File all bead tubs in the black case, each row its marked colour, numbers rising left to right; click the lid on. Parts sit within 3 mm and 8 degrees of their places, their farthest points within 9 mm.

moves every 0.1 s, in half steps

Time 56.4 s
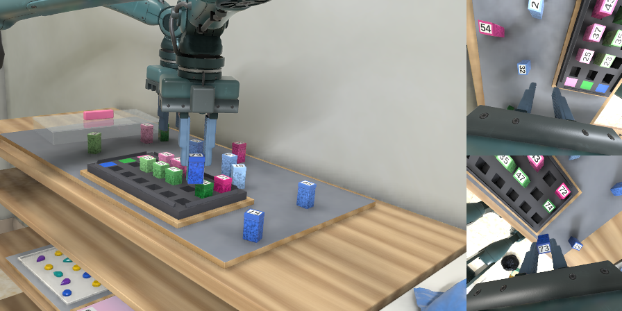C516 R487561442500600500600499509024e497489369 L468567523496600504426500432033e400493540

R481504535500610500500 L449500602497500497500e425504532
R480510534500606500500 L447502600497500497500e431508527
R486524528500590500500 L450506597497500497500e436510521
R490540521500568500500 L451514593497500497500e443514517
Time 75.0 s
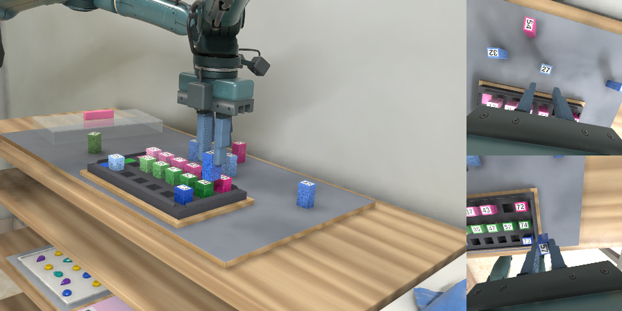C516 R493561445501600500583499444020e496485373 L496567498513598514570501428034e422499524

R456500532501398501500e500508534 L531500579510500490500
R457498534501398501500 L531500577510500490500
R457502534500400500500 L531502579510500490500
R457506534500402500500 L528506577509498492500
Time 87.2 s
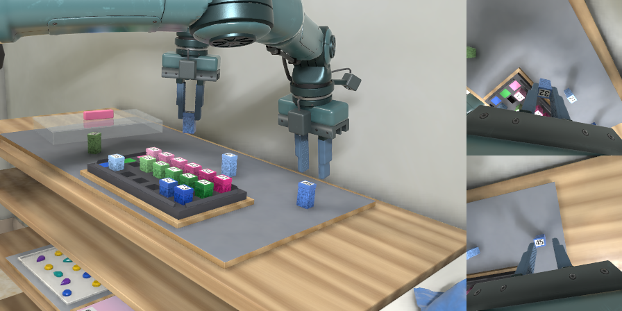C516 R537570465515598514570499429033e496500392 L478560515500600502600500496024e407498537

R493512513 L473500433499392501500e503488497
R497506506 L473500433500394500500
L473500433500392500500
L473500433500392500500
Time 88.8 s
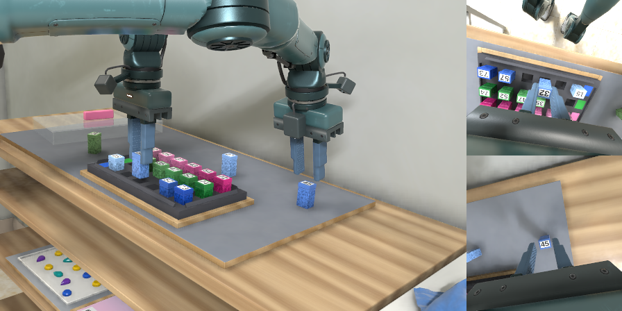C516 R536571467515598514570499428033e495501394 L461571473500600501431499572024e416496529

L500500500
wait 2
R500504500 L500504500
R499508499 L500508500
R499512499 L501512501
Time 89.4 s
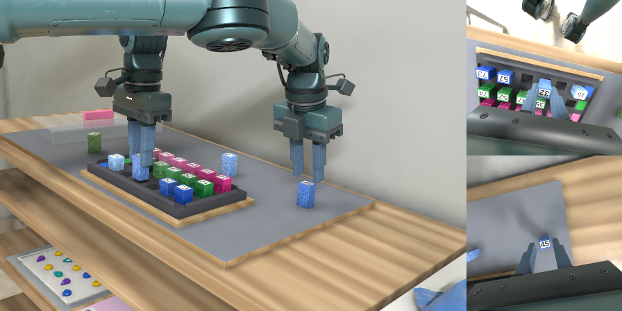C516 R536572467515598514570499429033e495501394 L461572473500600501431499572024e417496529

R501512499 L501512501
R501512499 L500512500
R500512500 L500512500
R500512500 L500512500
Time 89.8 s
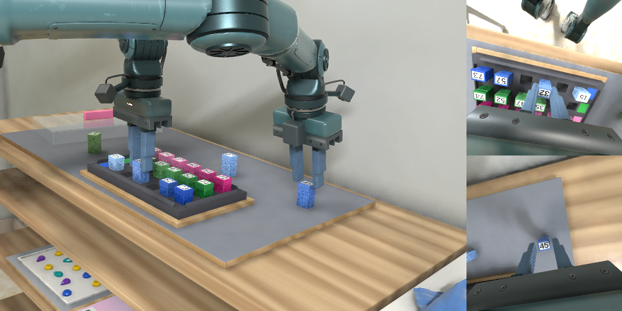C516 R536575467515598514570499428033e495503394 L461574473500600501431499572024e417498529

R500512500 L500512500
R500512500 L500512500
R499512501 L500512500
R499510501 L500510500
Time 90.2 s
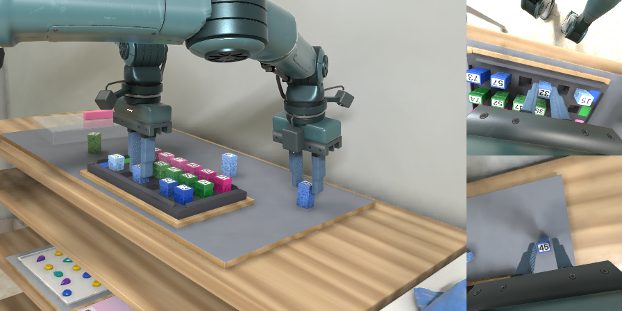C516 R536578467515598514570499429033e495504394 L461577473500600501431499572024e417499529

L500506500
hold
hold
R500500500500500500484 L500500500500500500510
R500502500
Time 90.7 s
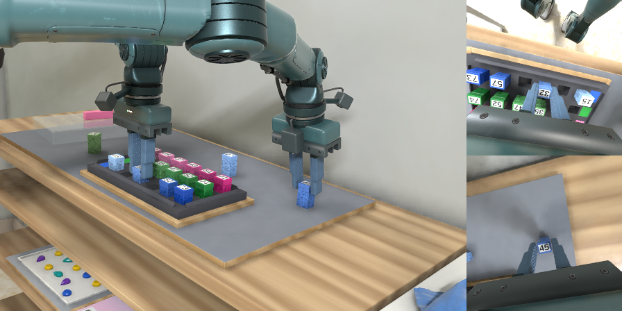C516 R536578467516598514570499429025e495504394 L461577473500600501431499572029e417500529

hold
L500498500
hold
R500498500 L500494500
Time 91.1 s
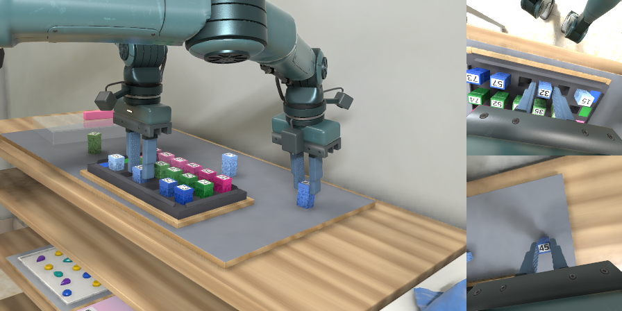C516 R536578467516598514570499428024e495505394 L461577473500600501431499572034e417500529

R500480500500500500490 L500482500
R497456500 L499466501
R483432500 L493456513500496500500
R462422498 L481458530500492500500e467468521
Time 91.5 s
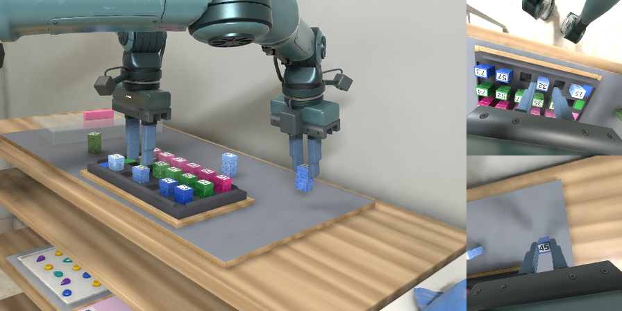C516 R534568467516598514570499428024e496500392 L460570475500600501430500571034e416497530

R425434498e502442467 L466472556500484500500
R391456498e499442470 L453490578500478500500
R371478498499502501500e497454477 L444498592500474500500
R364494496e496468490 L440502596500472500500
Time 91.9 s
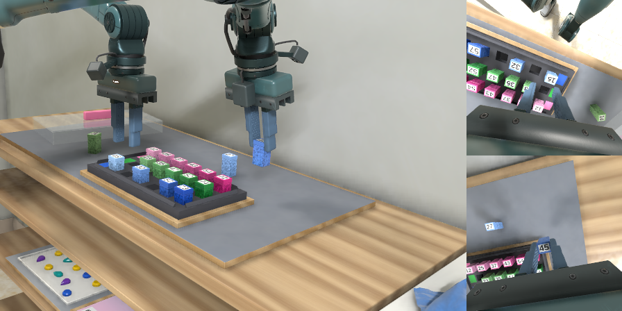C516 R511560467516598514569499428024e496489387 L450567491501600501419500559034e401493539

R361502496e493472501 L440500599500472500500
R363504498 L440500599500472500500
R363506498 L440500599501472501500
R368512498500502503500 L440502596501474501500
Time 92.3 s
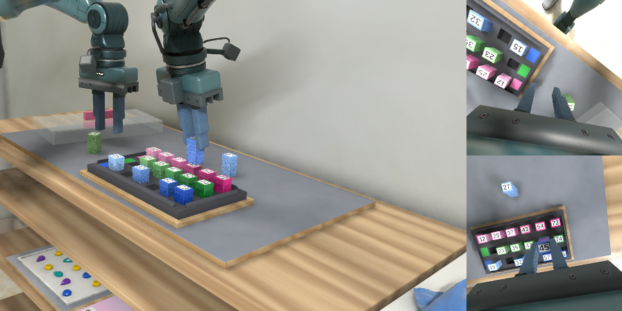C516 R483561466516598514569499428024e494484389 L438567511501600501409500542034e377495547

R394530498 L443508593501474501500
R425544498 L446516587500476500500
R459546498500500500500 L460522568500480500500
R484538501 L474522545501488501500
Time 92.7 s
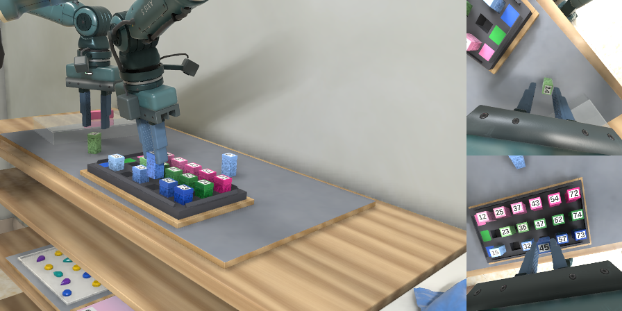C516 R469569466516598514569500427024e492485396 L428571527501600500404501527034e358499548

R497522500 L487514521501494501500
hold
L500500500
hold
hold
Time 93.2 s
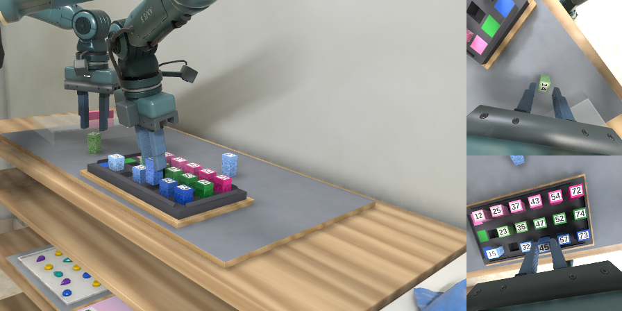C516 R469570466515598514569500427024e492487397 L427572529500600501403500526034e356500548

R500504500 L501504499
R500508500 L501508499
R500512500 L500510500
R500512500 L501510501
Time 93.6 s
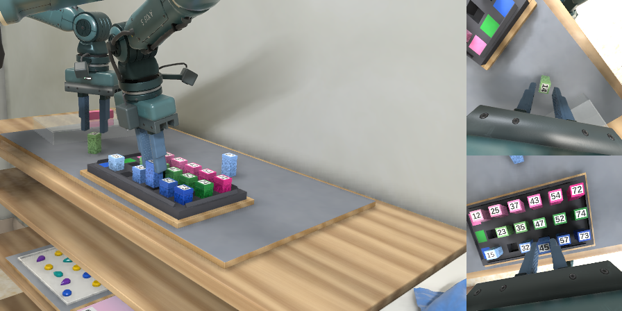C516 R469572466515598514569500427024e492488397 L427573528500600501403500526034e357501548

R500512500 L500512500
R500512500 L500512500
R500512500 L500512500
R500512500 L500510500
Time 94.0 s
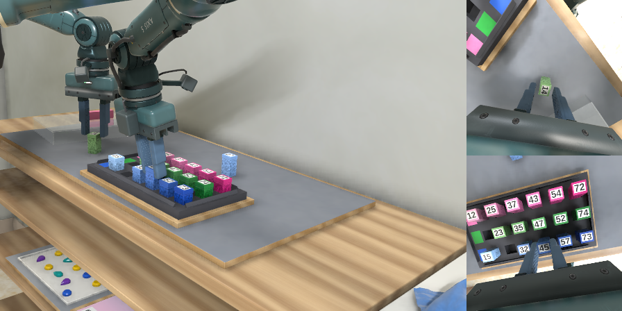C516 R469574466516598514569500427024e492489398 L427576529500600501403500526034e357501548

R500512500 L500510500
R500512500 L500512500
R500512500e499500504 L500512500
hold
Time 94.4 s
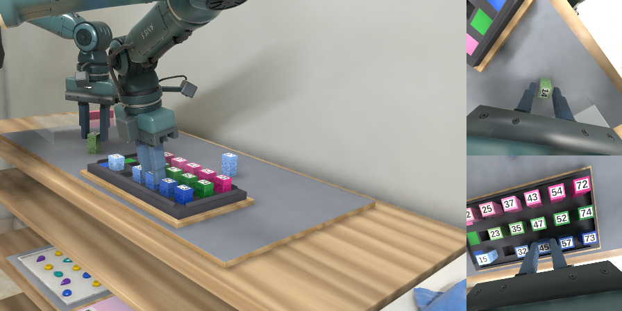C516 R469577466515598514569500427024e492490398 L427578529500600501403500526034e358502548

hold
L500500500
hold
R500500500500500500510 L500500500500500500479
hold
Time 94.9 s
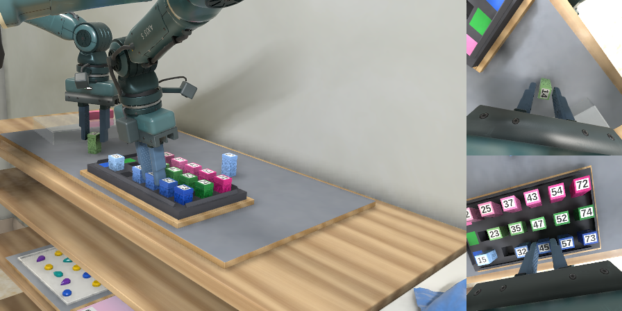C516 R469577466516598514569500427029e492490399 L427578529500600501403500526032e358502548

R500498500 L500502500
hold
hold
R501498501
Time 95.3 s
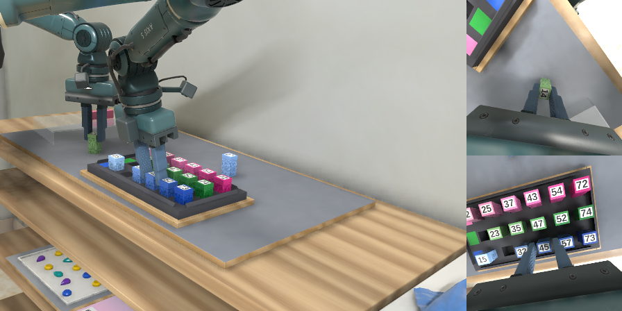C516 R469577466516598514569500427034e492490398 L427578529500600501403500526020e358502548

R501494501 L500498500
R500482500 L500480500500500500490e499488499
R500468500 L501456499500502500500
R506458509 L506434492500514500500
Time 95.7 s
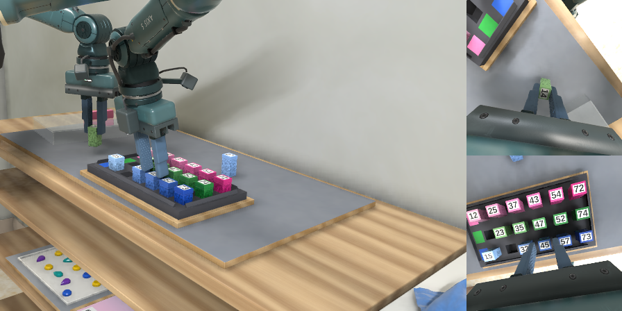C516 R469572466515598514569500427034e492488398 L427572528500600501404500527020e357500548

R514458517 L513424485500530500500
R528474531 L526434469500558500500
R539492543 L538456454500582500500
R546500553500502500500 L546480446500596500500e566474499
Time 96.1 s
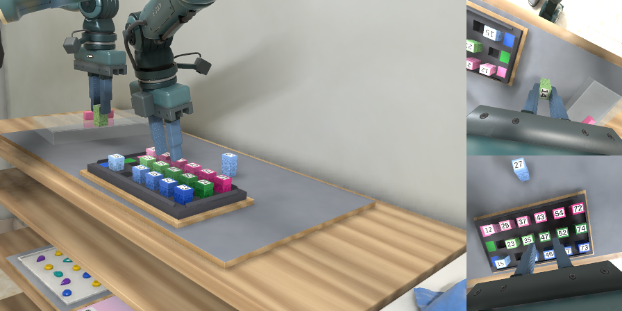C516 R476568473515598514568500427034e491487399 L433561521501600501426500567020e362496548

R548500557 L547494445499600501500
R548500557 L547500445500602500500
R549500555 L547500442500604500500
R549500555 L547500442500604500500
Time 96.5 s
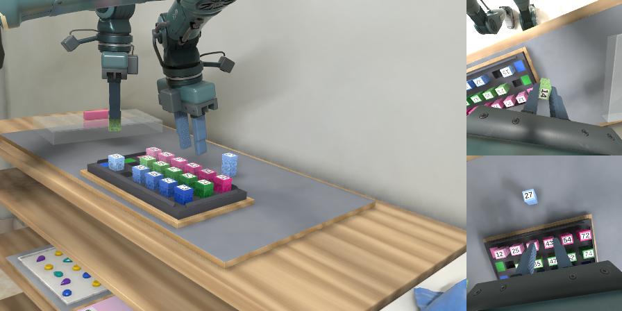C516 R486568485515598514568499427034e489491405 L443560509500600501490499599020e377493547

R549500555500502500500 L547500442500604500500e574492483
R548500557 L548506444500604500500e575494479
R546502555 L546514446499598499500e568500478
R546508553 L536530456499580499500
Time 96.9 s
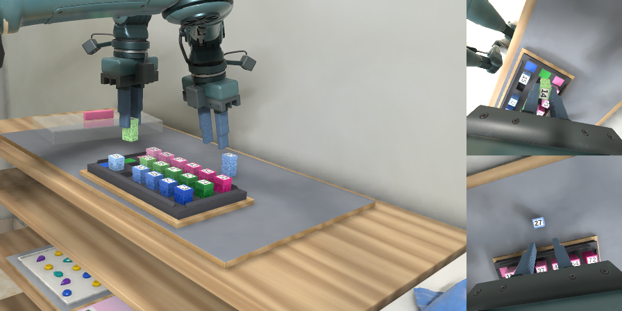C516 R496568496515598513567499426034e485496415 L452562498500600501557499582020e393492543

R544514550 L524542470500558500500
R535516541501502499500 L513544485500532500500
R522518526 L504536493
R511512511 L501520499
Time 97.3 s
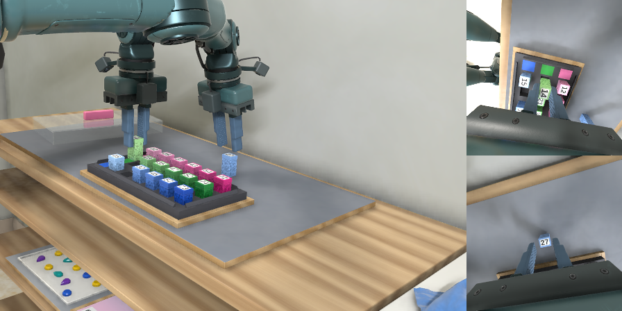C516 R502571503515598513567499426034e478503423 L455570495500600501573500569020e399497541

L500508500
hold
hold
hold
R501504499 L501504501
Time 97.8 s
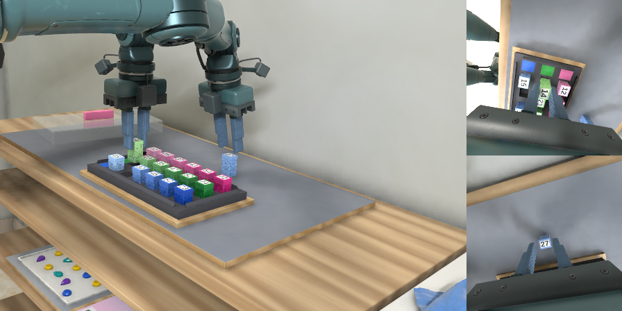C516 R502571503516598513567499425034e478504424 L455571495500600501572499569020e399497541

R501508499 L501508501
R500512500 L501512501
R500512500 L500512500
R500512500 L499512499
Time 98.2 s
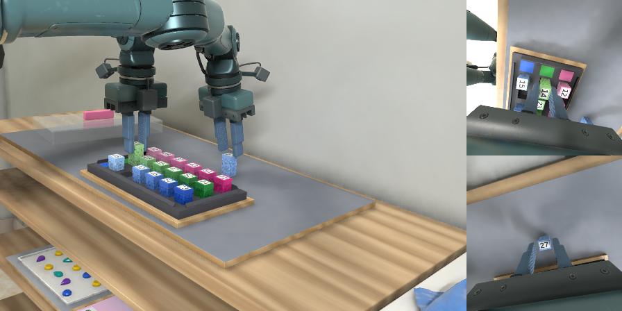C516 R502574503516598513567499425034e478505424 L455573495500600501572499569020e399498541

R500512500 L500512500
R500512500 L500514500
R500512500 L500512500
R500512500 L500512500
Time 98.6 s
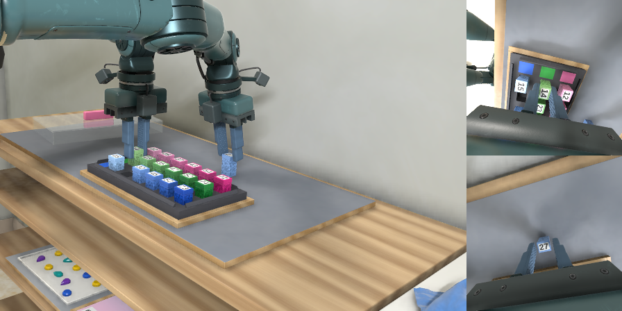C516 R502576503516598513567499425034e478506424 L455576495500600501572499569020e400500541

R499512501 L500512500
R500510500 L500510500
R500504500
hold
hold
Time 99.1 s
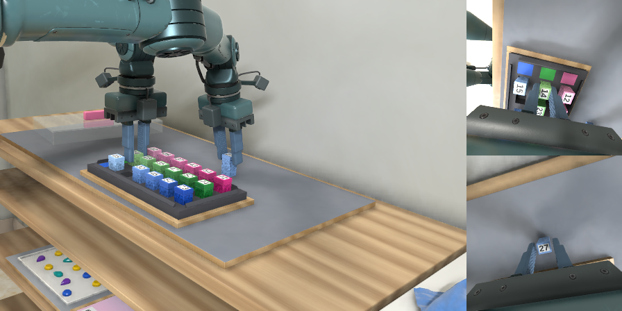C516 R502578503516598513567499425034e477507424 L455577495500600501572499569020e400501541

R500502500500500500483 L500500500500500500513
L500498500
hold
L500496500
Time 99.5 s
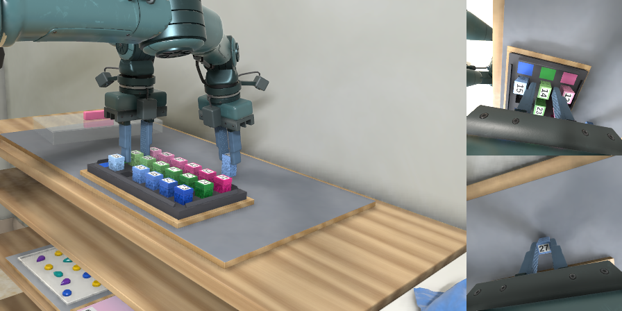C516 R502578503516598513567499425024e477507424 L455577495500600501572499569033e400500541

hold
R500498500 L500494500
R500480500500500500490 L500482500
R499456499 L500468503e491476503
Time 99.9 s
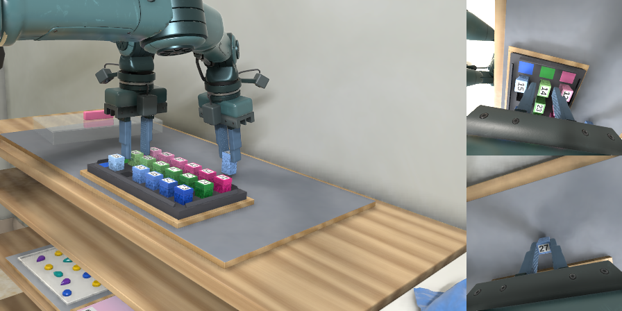C516 R502576503516598513567499425024e478507424 L455574495500600501572499569033e400500541

R490432496 L493456516500492500500
R476422490 L484456535500482500500
R456434479 L470470566500466500500
R437456470 L457490593500452500500
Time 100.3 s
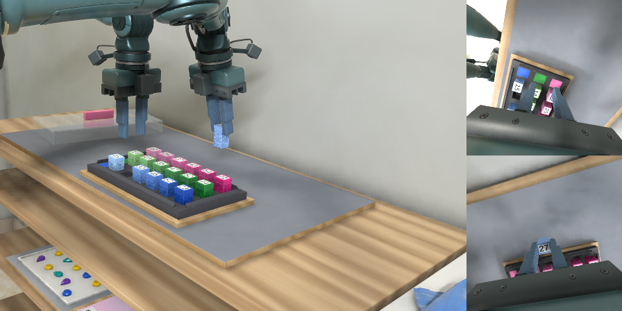C516 R496562500516598514567499425024e481497420 L451567505500600501559499581033e392495544

R427480463499498501500e517452466 L449500610500442500500
R422492461e513462473 L444502617500438500500
R421500460 L446500619501438501500
R420502461 L446500619501440501500
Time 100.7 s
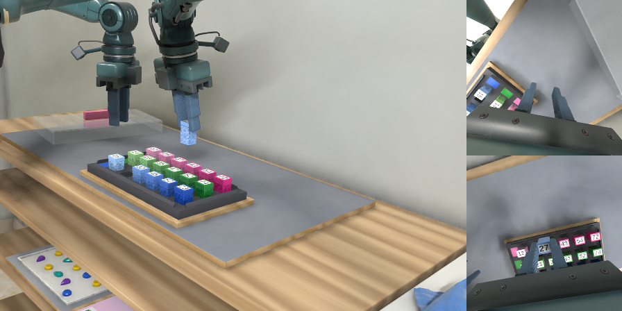C516 R480560492516598514567500426024e484489414 L439567529500600501519499598033e371497548

R420502461500498500500 L447500620500440500500
R422502461 L446500619500438500500
R422504461 L446500619501438501500e441504494
R427512463 L447500617501440501500e455502494
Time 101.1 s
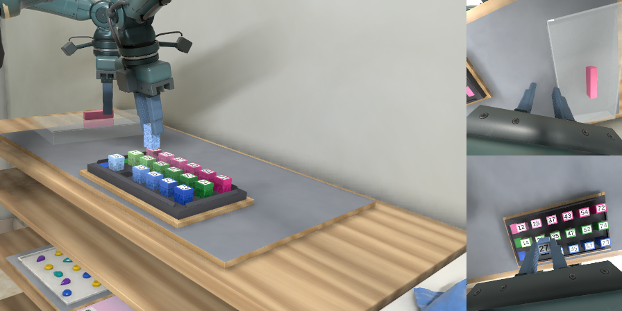C516 R463561485516598514568500427024e484484411 L428567553500600500476500597033e355500548

R438530471499498501500 L448502616500442500500
R456544479 L451506607500444500500
R477546489 L463510582503458500500
R492536497 L477510551503474500500
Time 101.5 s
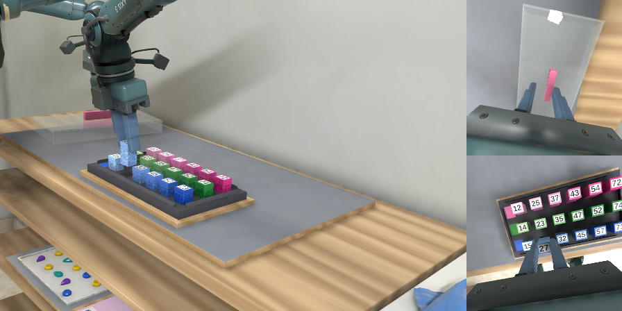C516 R455569481515598514569500427024e483486414 L419569573500600500444500583033e350501547

R499522499 L490506524501488501500
R500508500 L497502508
hold
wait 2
L500502500
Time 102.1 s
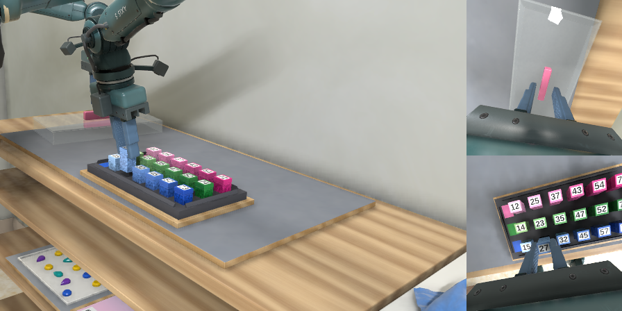C516 R455571481515598514569500427024e483488414 L418569575499600500441500581033e350502547

R500504500 L500506500
R500508500 L499510499500498500500
R500510500 L500512500
R500510500 L500512500
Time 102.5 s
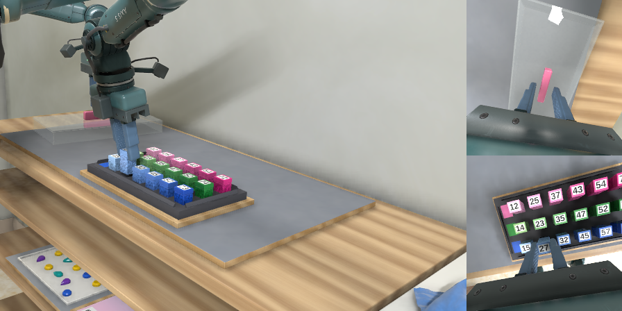C516 R455572481515598514569500427024e483488414 L418571574499600500440500580033e350502547

R500512500 L500512500
R500512500 L500512500
R500510500 L500512500
R500510500 L500512500
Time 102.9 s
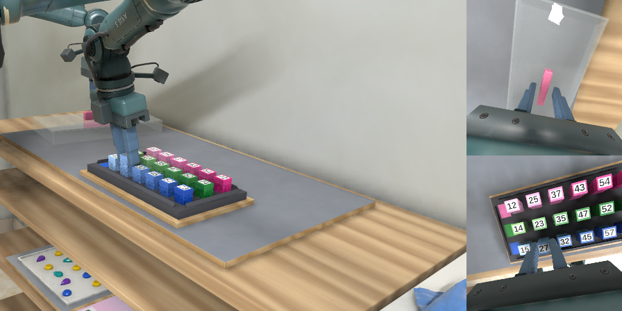C516 R455574481515598514569500427024e483490415 L418573575499600500440500580033e350502547

R500510500 L500512500
R500510500 L500512500
R500510500 L500512500
R500510500 L500510500
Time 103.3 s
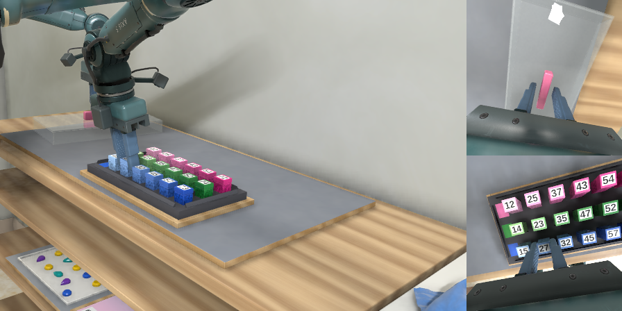C516 R456576481515598514569500427024e483491415 L418576575499600500440500580033e351503547

R499508501 L500506500
hold
R500500500
hold
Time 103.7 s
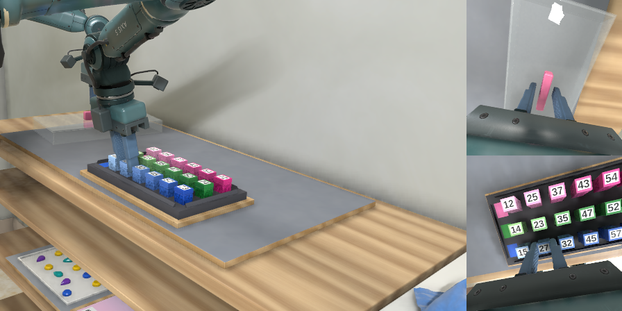C516 R455577481515598514569500427024e483492416 L418577575499600500440500580033e351503547

R500500500500500500510 L501500499500500500467
L501502499
R500498500
hold
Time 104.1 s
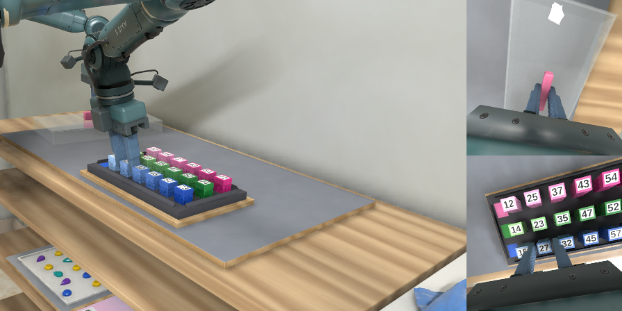C516 R455577481515598514569500427034e483492416 L418577574499600500440499580015e351503547

R500496500 L500502500
hold
R500496500 L500500500
R500484500 L500482500
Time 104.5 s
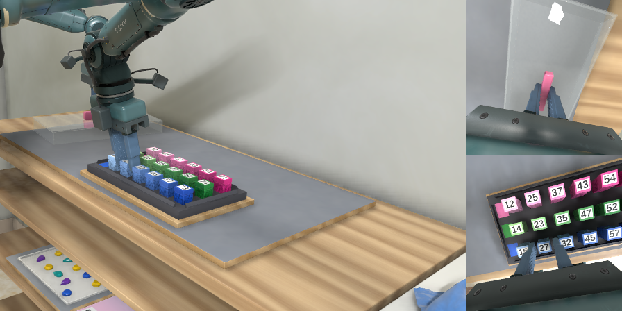C516 R455576481515598514569500427034e483491416 L418577574499600500440499580015e351503547

R501468499 L501460499
R504456490e503466483 L509432486500506500500
R511454480 L517418466500514500500e494480497
R521464462 L534430435500528500500e506480500
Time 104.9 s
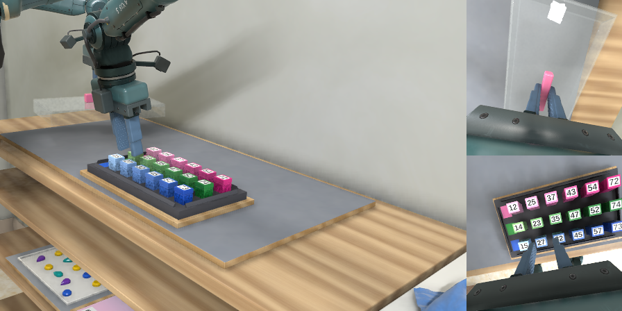C516 R457568478515598514569500427034e484485412 L420563570500600500446499584015e349501547

R530478445 L551454407500540500500e523480503
R534486435 L561478389500548500500
R537486432 L566490382500552500500
R539486431 L566498379499552501500
